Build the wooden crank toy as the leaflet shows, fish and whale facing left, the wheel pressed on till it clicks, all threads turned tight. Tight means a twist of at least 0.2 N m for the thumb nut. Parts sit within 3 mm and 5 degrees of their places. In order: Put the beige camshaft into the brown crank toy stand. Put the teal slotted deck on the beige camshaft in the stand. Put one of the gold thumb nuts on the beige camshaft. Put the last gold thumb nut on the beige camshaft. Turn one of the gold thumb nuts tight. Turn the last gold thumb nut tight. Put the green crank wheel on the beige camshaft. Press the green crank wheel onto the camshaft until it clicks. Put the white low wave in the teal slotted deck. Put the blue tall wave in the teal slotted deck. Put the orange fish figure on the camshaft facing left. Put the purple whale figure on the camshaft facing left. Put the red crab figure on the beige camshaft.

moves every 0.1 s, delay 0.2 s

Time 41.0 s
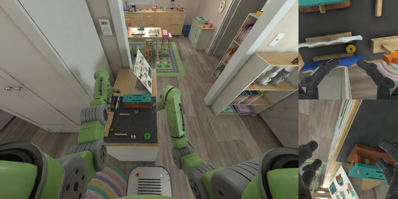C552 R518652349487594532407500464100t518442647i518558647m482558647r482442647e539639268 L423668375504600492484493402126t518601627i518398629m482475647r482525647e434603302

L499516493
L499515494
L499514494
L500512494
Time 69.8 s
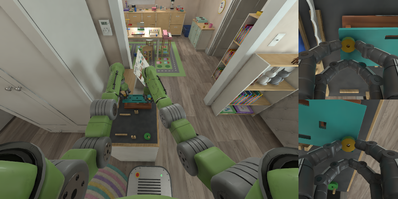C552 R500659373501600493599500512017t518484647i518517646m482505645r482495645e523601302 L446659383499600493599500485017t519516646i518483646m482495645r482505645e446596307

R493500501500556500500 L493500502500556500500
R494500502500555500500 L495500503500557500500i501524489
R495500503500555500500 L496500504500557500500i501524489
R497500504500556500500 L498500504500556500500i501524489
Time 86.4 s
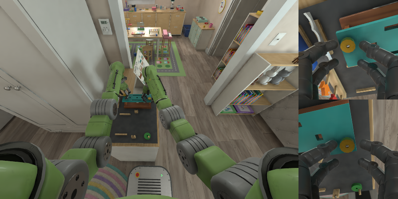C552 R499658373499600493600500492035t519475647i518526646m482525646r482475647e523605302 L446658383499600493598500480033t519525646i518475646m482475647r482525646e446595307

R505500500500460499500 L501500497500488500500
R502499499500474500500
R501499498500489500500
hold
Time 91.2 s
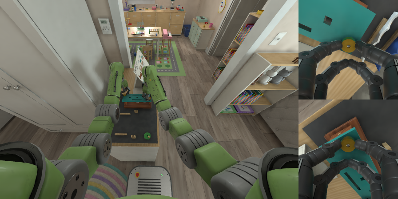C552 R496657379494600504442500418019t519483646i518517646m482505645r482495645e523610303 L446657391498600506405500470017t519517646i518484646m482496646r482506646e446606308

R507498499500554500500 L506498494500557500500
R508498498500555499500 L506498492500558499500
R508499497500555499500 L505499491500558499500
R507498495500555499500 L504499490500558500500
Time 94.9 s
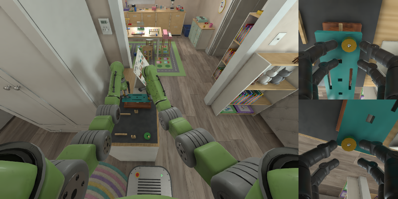C552 R503657379506600503458500591034t518475647i518525647m482524646r482475646e523610303 L451657387507600500490500599034t519525646i518475647m482475647r482525646e446609309

R492500501500442500500 L494499502500441500500
R491499499500442500500 L492500501500441500500
R492499497500443500500 L491500499500442500500e503493506
R492500496500443500500 L491500498500442500500e503493506
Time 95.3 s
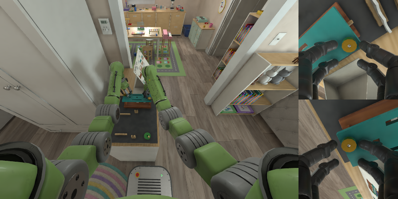C552 R500657381502600506404500527034t518475647i518525647m482525646r482475646e523609303 L449657391504600505417500555034t519525646i518475647m482475647r482525646e446607309

R493500494500443500500 L491499496500442500500e503492507
R493499492500442500500 L492500494500441500500
R494500491500442500500 L492500492500441500500
R496499490500443501500 L494500491500441500500
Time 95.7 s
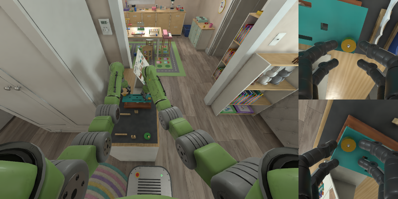C552 R497658381497600505417500445034t518475647i518525647m482525646r482475646e523609303 L446658391498600506404500472034t519525646i518475647m482475647r482525646e446608308

R498499489500443501500 L495500490500442500500
R499500489500442500500 L496500489500441500500
R501499490500443500500 L498499489500441500500
R503499490500443500500 L500500488500441500500
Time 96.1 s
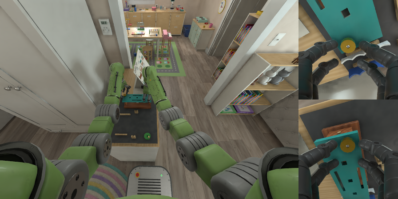C552 R495658377493600501488500401034t518475647i518525647m482525646r482475646e523608303 L443658389494600503461500408034t519525646i518475647m482475647r482525646e446606308

R505500490500442500500 L502500489500442500500
R505500491500442500500e503493506 L503500489500442500500e503486508
R506500493500443500500e502497507 L504500491500442500500e503486508
R507499495500442500500e502504507 L506500492500441499500e503484509
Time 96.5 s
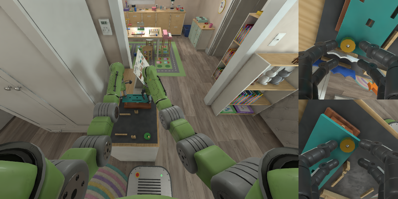C552 R496658374495600495568500427034t518475647i518525647m482525646r482475646e523605302 L443658385494600497546500411034t519525646i518475647m482475647r482525646e446602307

R508499496500442500500e502502508 L507500494500441499500e503484509
R508499497500444500500e503498507 L507500495500443500500e503485509
R506499498500453500500e503496506 L505499496500452500500e503486509
R504500498500465500500e503497507 L504500496500464500500e503489509
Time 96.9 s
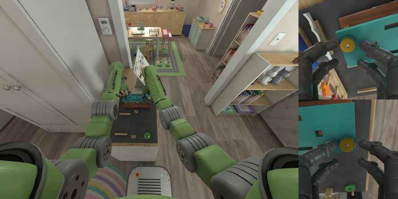C552 R499657373500600493600500503034t518475647i518525647m482525646r482475646e523607303 L446657383499600493598500479034t519525646i518475647m482475647r482525646e446597307

R502500498500481499500 L502500497500480500500
R501499498
R500499497500499500500
hold
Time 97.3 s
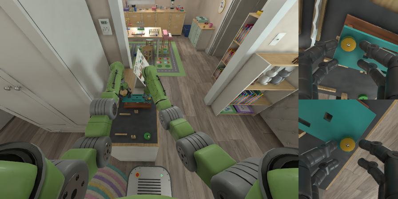C552 R502658373504600494585500553034t518475647i518525647m482525646r482475646e523607303 L448658383502600493595500533034t519525646i518475647m482475647r482525646e446594307

hold
L499500496
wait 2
R500500496
hold
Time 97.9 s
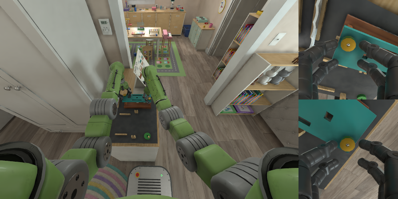C552 R502658373504600494584500554034t518475647i518525647m482525646r482475646e523607303 L448658383502600493594500533034t519525646i518475647m482475647r482525646e446594307

hold
hold
Rt500505500i500495500m500495500r500504500 L499500497500499500500t500495500i500505500m500505500r500496500
R499500497 L499501497
R499500497501499500500t500505500i500495500m500495500 Lt500495500i500505500m500505500r500496500
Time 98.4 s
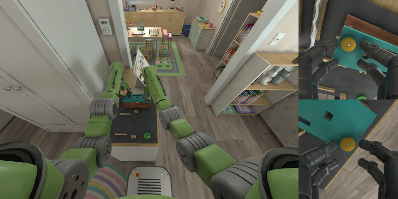C552 R502658373504600494584500554034t518475647i518525647m482525646r482475646e523608303 L448658383502600493594500533033t519525646i518475647m482475647r482525646e446594307

Rt500505500i500495500m500495500r500504500e503488505 Lt500495500i500505500m500505500r500496500
R500499497500500499500t500505500i500495500m500495500r500504500 Lt500496500i500505500m500505500r500496500
Rt500505500i500495500m500495500r500504500 Lt499500500i500505500m500505500r500496500
Rt500500499i500500499m500495500r500504500 Lt500501500i500500499m500505500r500496500
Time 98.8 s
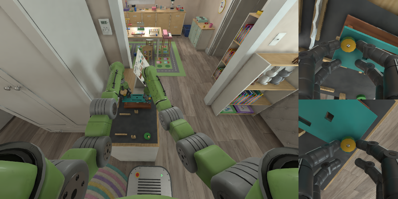C552 R501658373504600494584500555022t518482647i518519647m482518647r482480646e523608302 L448658383502600493594500534022t519518647i518481647m482481647r482520646e446594307

Rt500500499i500500499m500495500r500504500 Li500500499m500505500r500496500
Rm500495500r500504500 Lm500505500r500496500
Rm500495500r500504500 Lm500505500r500496500
Rm500495500r500504500 Lm500505500r500496500
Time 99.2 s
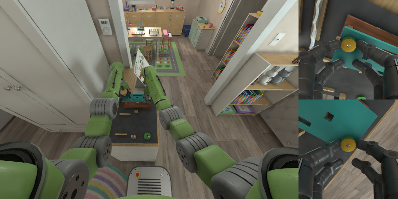C552 R502658373504600494584500554022t518481647i518519647m482513647r482484646e523607303 L448658383502600493594500534023t519519647i518481646m482487647r482515646e446594307

Rm500495500r500504500 Lm500505500r500496500
R500499497500501500500m500495500r500504500 Lm500505500r500496500
Rr500504500 Lm500504500r500496500
Rr500504500 L499500497500501499500r500495500
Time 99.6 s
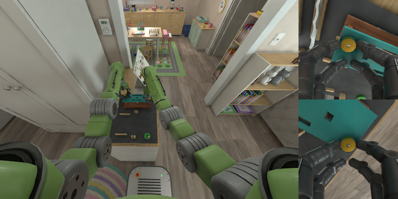C552 R501658373504600494584500554022t518481647i518519647m482507647r482489646e523607302 L448658383502600493594500534023t519519647i518480646m482493647r482510646e446594307

Rr500504500 Lr500495500
Rr500505500 Lt500493498i500509497m500510495r500491496
R499499497500502500500t500505498i500494498m500493496r500506497 L498500496500502500500t500486495i500519493m500520489r500483490
R498499496500513500500t500512496i500484494m500483491r500515492 L497500496500513500500t500481492i500526489m500527484r500476485
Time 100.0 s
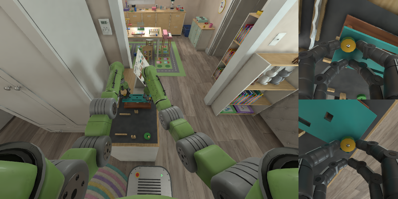C552 R501658373504600494584500554022t518481647i518519646m482506647r482492647e523607303 L448658383503600493594500533022t519519647i518480646m482494647r482507647e446594308

R497499495500527500500t500518492i500475489m500474485r500523486e503494506 L495499496501527500500i500525489
R494499495501541500500t500518492i500475489m500474485r500524486e503496506 L493499496501542500500i500525489r500476486
R493499496501552499500t500518492 L491499497501553500500
R492499497500557500500 L491499499500558500500t499482492
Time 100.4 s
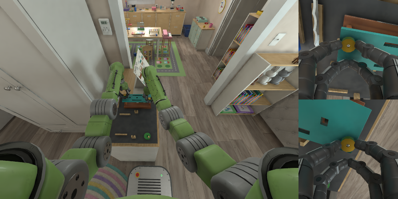C552 R500659373502600493596500528018t518483646i518517646m482504646r482493646e523607302 L447658383501600493600500505017t519517646i518483646m482496646r482506646e446596307

R492499499500557500500 L492500500500559500500
R493499501500557500500e503496507 L494499502500559500500e503508509
R494499502500558500500 L495499503501558500500
R496499503501558500500 L496499504501558500500
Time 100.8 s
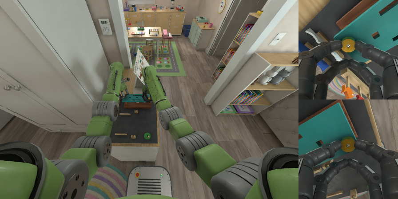C552 R497658373497600494585500448018t518483646i518517646m482503646r482493646e523608303 L444658384495600495569500427017t518516646i518483646m482496646r482506646e446599307

R497499504501557499500 L498499505500558500500
R498499505500557499500 L500499505500559500500
R500499505500557500500 L501499504500559499500
R502498504500558500500 L503499504500559499500
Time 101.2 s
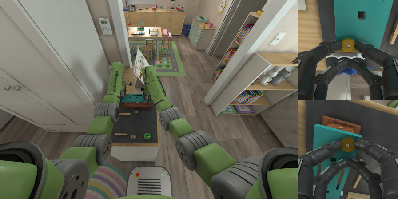C552 R495658376494600499515500401018t518483646i518517646m482503646r482493646e523609303 L443658388493600501488500401017t518516646i518483646m482496646r482506646e447604308

R504498504500558500500 L505499503501559500500
R505499503501557499500 L506499501501558500500
R506499502501557499500 L507499499500558500500
R507499501500558500500 L507499498500559500500
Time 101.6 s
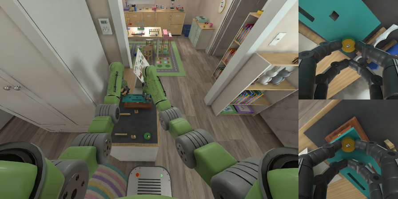C552 R496658379495600504435500424018t518484646i518517646m482503646r482493646e523610303 L445658391496600506416500446017t518516646i518483646m482496646r482506646e446606308

R508498500500558500500 L507499496500559499500
R508498497500557500500 L507499494500558499500
R507499495500557500500 L506498493500558500500
R507499494500557499500 L505498491500559500500
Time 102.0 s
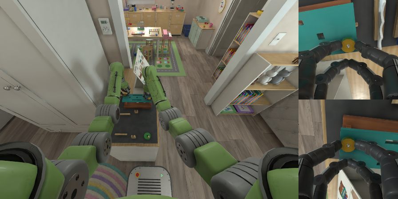C552 R499658381500600507400500500018t518484646i518517646m482503646r482493646e523610303 L448658391503600506405500531017t518516646i518483646m482496646r482506646e446608308

R506498492500557499500 L504498490500559500500
R505498491500558500500 L503499489500559499500
R504498490500558500500 L501499488500559499500
R503498489500557500500 L500498488500558500500
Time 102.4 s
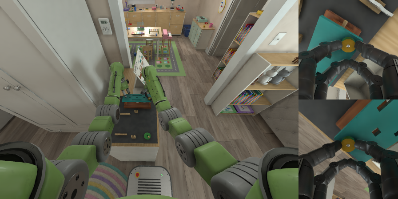C552 R502658379505600505435500576018t518484646i518517646m482503646r482493646e522611303 L451658389506600502463500593017t518516646i518483646m482496646r482506646e446608308

R502498488500555500500 L498498488500556500500
R500498490500547500500 L497498489500548500500
R499498492500535499500 L497498492501535500500
R500498493500519499500 L498498494500519500500
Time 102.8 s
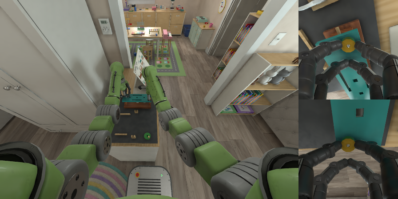C552 R503658376507600499512500599017t518484646i518517646m482503646r482493646e523611303 L451658385506600496545500589017t518516646i518483646m482496646r482506646e446609308

R500498495500506500500 Li499525488
L499498495500501500500t501482492i499525488
Li499525488
L499498496i499525488
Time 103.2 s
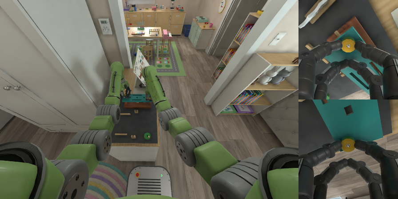C552 R503658375507600498536500593018t518484646i518517646m482503646r482493646e523611303 L450658384505600495566500575017t518516646i518483646m482496646r482506646e446609309

Rt500513495i500481492m500481489r500518490 Lt500487494i499519492m500520489r500482490
Rt500504498i500493498m500493497r500507497 Lt500495498i500507498m500507497r500493497
Rt500499500i500501500m500501500r500499500 Lt500501500i500499500m500499500r500501500
Rt500499500i500501500r500499500 Lt500501500i500499500r500501500
Rt500499500i500502500m500502500r500499500 Lt500501500i500498500m500498500r500501500
Rt500498500i500502500m500502500r500498500 Lt500502500i500498500m500498500r500502500
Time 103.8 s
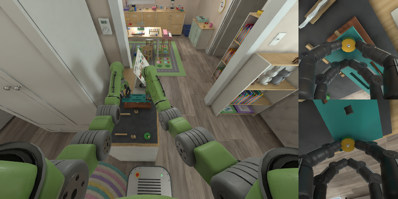C552 R503658375507600498536500593020t518482646i518518646m482505646r482492646e523611303 L450658384505600495566500575020t519518646i518482646m482495647r482507646e446609309

Rt500494500i500505500m500507500r500493500 Lt500505500i500495500m500493500r500507500
Rt500491500i500509500m500516500r500485500 Lt499509500i500491500m500484500r500515500
R500499496500498500500t500494500i500506500m500517500r500486500 L499500496500498499500t499507500i500494500m500483500r500514500
R501499498500488500500t500499500i500502500 L501500497500487499500t500502500i500498500
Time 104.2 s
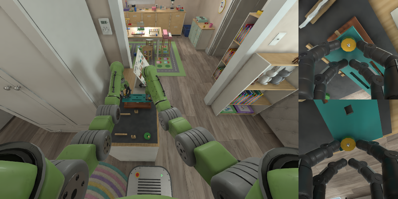C552 R503657375507600498536500593026t518479646i518521646m482508646r482489646e522611303 L450657384505600495566500575026t519521647i518479647m482492647r482510646e446609309

R501500501500474500500t500502500i500499500 L502500499500474500500t500498500i500501500r500505500
R501500503500460499500 L502500501500460500500
R500499504500450499500i500499500 L501499503500449500500e504494506
R498499504500446500500 L499500504500445500500
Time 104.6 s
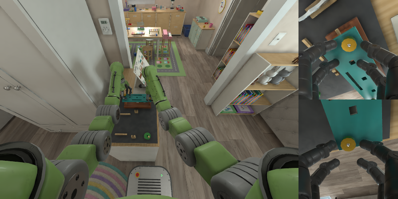C552 R503658376507600499517500598036t518474646i518526647m482524646r482476646e523611303 L451658385506600496550500587036t519526647i518474647m482476647r482524646e446609309

R496499504500445500500 L499499505500444500500
R495499503500445500500 L497500504500444500500
R494499502500445500500 L495500503500444500500
R493500500500444500500e503493505 L494500502500444500500e503495507
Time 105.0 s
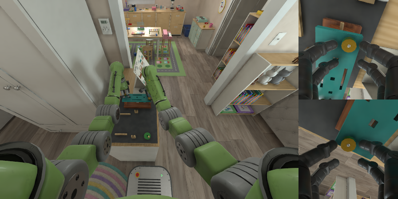C552 R503657380506600504443500582034t518475646i518525646m482525646r482475646e523610303 L451657388507600502473500596034t518525647i518475647m482475647r482525646e446608309

R492499499500444500500 L493499502500444500500
R492500498500445500500 L492499500500444500500
R492500497500445500500 L491500498500444500500
R493500495500445500500 L491500496500444500500
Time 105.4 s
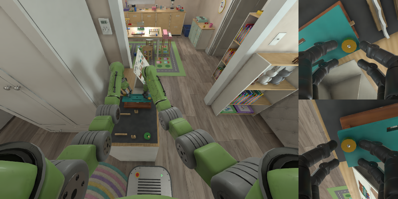C552 R500657381501600507401500513034t518475646i518525646m482525646r482475646e523609303 L449657391503600506410500544034t518525647i518475647m482475647r482525646e446608309

R493499493500445500500 L492499495501444500500
R494499492500445500500 L492500494500444500500
R495499491500445500500 L493500492500444500500
R497500490500445500500 L494499491500444500500e503491507
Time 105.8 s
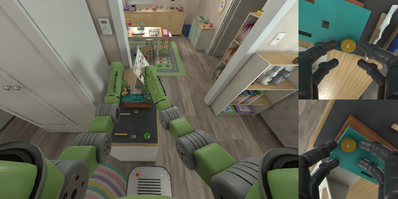C552 R496658380496600505423500436034t518475646i518525646m482525646r482475646e523608303 L445657391497600506407500462034t518525647i518475647m482475647r482525646e446607308

R498500489500445500500 L496501490500445500500
R500499489500445500500 L497500490500445500500
R501499490500446500500 L498500489500446500500
R502500491500455500500 L499500490500454500500
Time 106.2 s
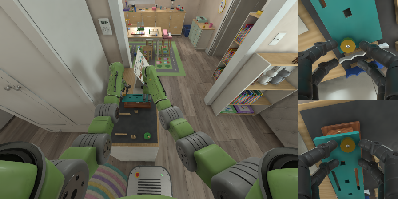C552 R495658377493600500495500400034t518475646i518525646m482525646r482475646e523607303 L443658389494600502466500406034t518525647i518475647m482475647r482525646e446606308

R502500493500466500500 L500500491500465500500
R501500495500482500500 L500500494500481499500
R500499496500494500500
R500500497
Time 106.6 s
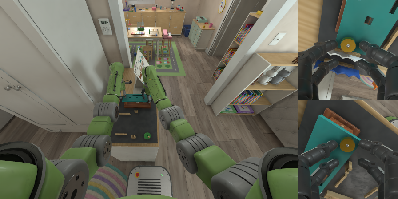C552 R496658374494600496559500419034t518475646i518525646m482525646r482475646e523605302 L443658386493600498533500406034t518525647i518475647m482475647r482525646e446602308

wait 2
R500499497
hold
L499501496
hold
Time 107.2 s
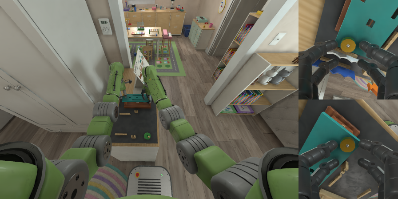C552 R496658374495600495563500422034t518475646i518525646m482525646r482475646e523605302 L443658385494600497538500407034t518525647i518475647m482475647r482525646e446602308

L499500497
hold
hold
R499500497500499500500t500505500i500495500m500495500r500504500 L499500497500499500500t500495500i500505500m500505500r500496500
R498500497500498500500
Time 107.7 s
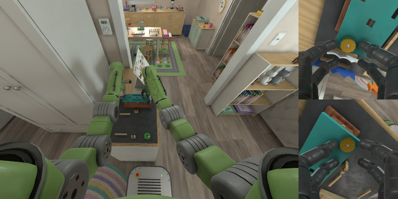C552 R496658374495600495563500422034t518475646i518525646m482525646r482475646e523605302 L443658385494600497538500407034t518525647i518475647m482475647r482525646e446602308

Rt500505500i500495500m500495500r500504500 Lt500495500i500505500m500505500r500496500
Rt500505500i500495500m500495500r500504500 Lt500495500i500505500m500505500r500496500
Rt500505500i500495500m500495500r500504500 Lt500495500i500505500m500505500r500496500
Rt500505500i500495500m500495500r500504500 L499500497t500499500i500502500m500505500r500496500
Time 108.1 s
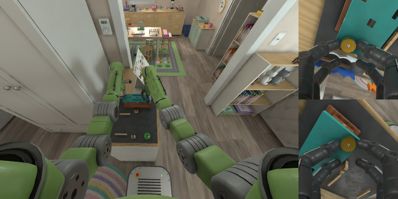C552 R495658374494600495564500423024t518481646i518520646m482520646r482479646e523605302 L443658386494600497538500408024t518520647i518480647m482480647r482521646e446602308

Rt500499500i500500499m500495500r500504500 Li500500499m500505500r500496501
Ri500500499m500495500r500504500 Lt500500499m500505500r500496500
R500500497500501499500m500495500r500504500 Lm500505500r500495500
Rm500495500r500504500 Lm500505500r500494500
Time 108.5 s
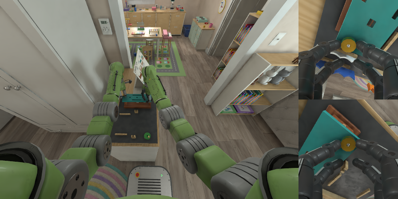C552 R495658374494600495564500423022t518481647i518519647m482514647r482484646e523605303 L443658386494600497538500408023t518519647i518480647m482486647r482517647e446602308

Rm500495500r500504500 Lm500505500r500495500
Rm500495500r500504500 Li500499501m500506500r500495500
Rm500495500r500505500 L499500497500501500500m500505500r500494500
Rr500505500 Lr500494500
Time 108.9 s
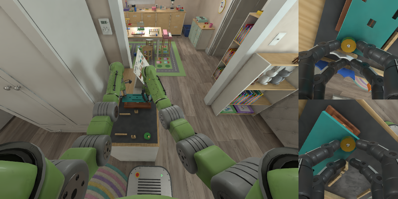C552 R495658374495600495563500423023t518481647i518519646m482508647r482488646e523605302 L443658386494600497538500408023t518520647i518480646m482491647r482511647e446602308

Rr500505500 Lt500494498i500508497m500508496r500492496
Rt500502499i500499500m500498499r500501499 Lt500482493i500525489m500524485r500477486
Rt500513495i500483494m500482490r500517491 Lt500472486i500538479m500537473r500465474
R500500498500502500500t500524489i500468484m500467478r500531480 L499499497500502500500t500470483i500540475m500539469r500462470
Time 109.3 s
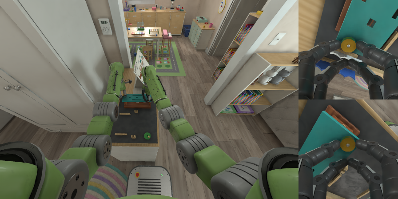C552 R495658374495600495564500423023t518481647i518519646m482506647r482492647e523605303 L443658386494600497537500407021t518519646i518481646m482495647r482507647e446602308

R499500499500512500500t500531483i500459474m500460468r500539470 L498499498501513500500t500470484i500540476m500539470r500462471
R498499500501524500500t500529484i500460475m500461469 L498499500501527500500
R498499502501536500500t500529484 L499499503500542500500
R498499503500545500500r500538472 L500499504500553500500
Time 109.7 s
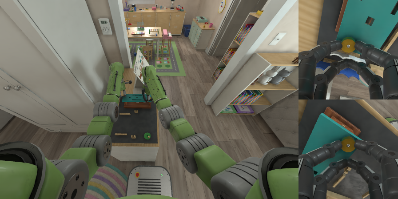C552 R495658375494600496553500415017t518484646i518517645m482503645r482494645e523605303 L443658386493600498524500403017t519516645i518483645m482496645r482505645e446602308

R499499504500550500500 L501499505500557500500
R500499504500551499500 L503499504500558500500
R502499504500551499500 L505499503500558499500
R503499503501550500500 L506499501500558499500
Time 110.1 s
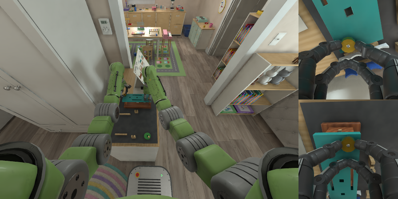C552 R495658377493600501488500401017t518484646i518517645m482503645r482494645e523607302 L443658389493600503449499414017t519516645i518483645m482496645r482505645e446605308

R504499502501550500500 L507498500500558500500
R505499502500551500500 L507498498500557500500
R506499501500551500500 L506499497500548499500
R506499499500549499500 L504499496500535499500
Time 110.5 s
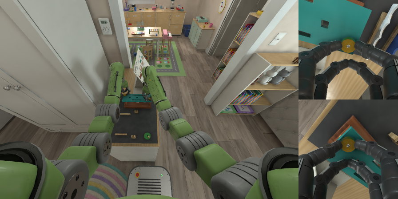C552 R496658380495600506423500436017t518484646i518517645m482503645r482494645e523609302 L446658392498600507401499483017t519516645i518483645m482496645r482505645e447607308

R505499498500541499500 L502499496500519500500
R503498497500531500500 L500499496500507500500
R502498497500517500500
hold
